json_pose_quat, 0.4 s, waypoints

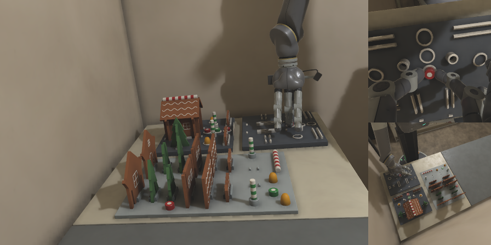R 401 -311 41, 2 8 -100, 28 96 8, 18, tips 0 -21 175, 30 106 171, 0 19 178, -30 106 171. Base. Camera 650 856 446, 9 -95 -30, -99 -5 -13
{"arm": {"position": [0.401, -0.311, 0.041], "rotation": [0.005, 0.141, 0.989, 0.041], "gripper": 0.018, "thumb": [0.000, -0.021, 0.175], "index": [0.030, 0.106, 0.171], "middle": [0.000, 0.019, 0.178], "ring": [-0.030, 0.106, 0.171]}, "base": [0.000, 0.000, 0.000]}

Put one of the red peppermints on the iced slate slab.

{"arm": {"rotation": [0.004, 0.141, 0.989, 0.041], "gripper": 0.023, "thumb": [0.000, -0.025, 0.175], "middle": [0.000, 0.023, 0.178]}, "base": [0.000, 0.000, 0.001]}
